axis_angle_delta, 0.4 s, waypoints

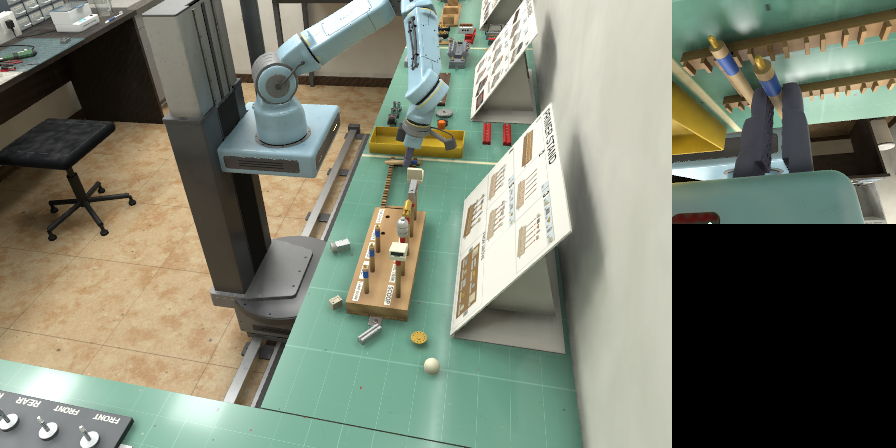R 446 -143 44, -22 -2 -98, 6 -100 0, 8. Base. Camera 584 -1288 743, -23 76 -61, 97 23 -7

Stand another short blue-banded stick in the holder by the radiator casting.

position: -0.6 -8.1 5.3; rotation: 0.15 -0.93 0.33 26.7; gripper: 0.0
base: 0.0 0.0 0.0
